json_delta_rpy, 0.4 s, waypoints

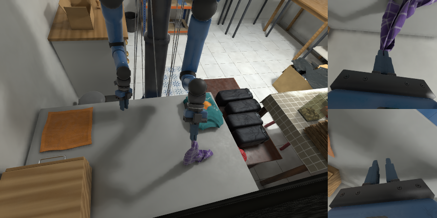R 331 -155 67, 37 -1 -93, -76 58 -31, 21. L 589 220 255, 71 6 -70, -8 100 0, 2. Base. Camera 921 42 900, -59 5 -81, -6 99 10

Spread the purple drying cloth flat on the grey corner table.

{"right": {"position": {"x": 0.1, "y": 0.1, "z": -0.1}}, "left": {"position": {"x": -22.5, "y": -68.5, "z": 34.2}, "rotation": {"roll": 0.0, "pitch": -5.2, "yaw": -7.9}, "grip": 0.03}}
